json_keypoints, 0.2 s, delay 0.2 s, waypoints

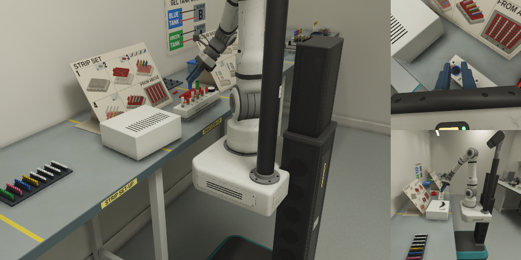R 390 -120 1014, 45 48 -75, 72 -69 -1, 19. Base. Camera -444 1002 1463, 53 -73 -43, -82 -58 -2
{"arm": {"points": [335.7, -177.7, 1104.3, 376.0, -107.0, 1014.1, 403.8, -133.8, 1013.8]}, "base": [0.0, 0.0, 0.000]}

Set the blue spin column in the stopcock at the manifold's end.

{"arm": {"points": [331.3, -175.0, 1104.1, 371.2, -104.2, 1014.0, 397.2, -128.5, 1013.4]}, "base": [-0.4, 0.1, 0.001]}
